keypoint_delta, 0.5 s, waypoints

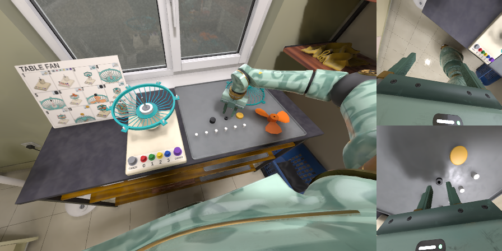R 211 498 434, -1 100 0, 87 1 -49, 34. L -468 170 13, 1 100 0, 82 0 57, 110. Base. Head -18 55. Camera 556, 0 82 58, 100 0 0

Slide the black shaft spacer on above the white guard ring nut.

R498539501 L500500500 B500500500
